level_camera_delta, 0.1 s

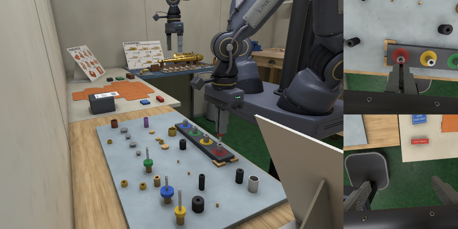R 11 88 1104, 0 100 0, -43 0 90, 110. L 132 264 549, 0 100 0, -43 0 90, 5. Base. Camera 1174, -1 37 93, 100 3 0

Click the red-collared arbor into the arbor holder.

R500500500500500500500 L500506500500500500495 B500500500
